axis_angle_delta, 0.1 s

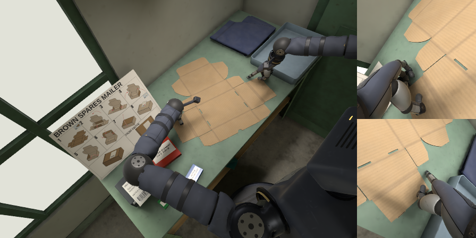R 553 -274 827, -43 -16 -89, 83 31 -46, 0, tips 26 84 87, 28 149 89, 5 40 64, -10 38 59, -21 38 54. L 613 201 799, -16 2 -99, -98 9 16, 28, tips 16 -17 107, 16 -76 106, 6 -44 75, -10 -40 66, -22 -40 59. Camera 69 321 1712, 51 -11 -86, -43 -89 -14

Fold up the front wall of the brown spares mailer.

right position: -0.7 0.0 0.1; rotation: -0.40 0.91 0.12 0.6; thumb: 0.0 0.0 0.1; index: 0.3 0.2 -0.4; middle: 0.1 0.0 0.0; ring: 0.0 0.0 0.0; little: 0.1 0.0 0.1
left position: -1.0 0.0 -0.2; rotation: 0.19 0.97 -0.18 0.7; gripper: 2.9; thumb: 0.0 -0.1 0.1; index: -0.1 -0.1 0.2; middle: 0.0 0.0 -0.1; ring: 0.0 0.0 0.0; little: 0.0 0.0 0.0
